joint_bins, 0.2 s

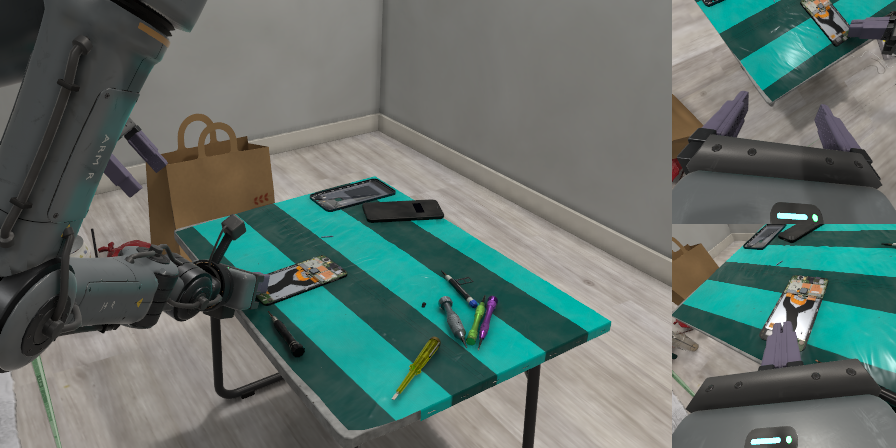R joints -36 -7 -24 94 14 2 166, 330 -28 28, 87 16 -47, 18 -98 0, 2. L joints 38 76 -84 112 -20 2 -136, 365 260 117, 27 -58 -76, -90 -43 0, 94. Torso joints 159. Base. Camera -360 -697 637, 70 53 -47, 60 -80 0

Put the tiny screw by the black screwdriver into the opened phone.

128 129 129 128 127 128 129 0 128 128 128 128 128 128 128 255 128 128 128 128
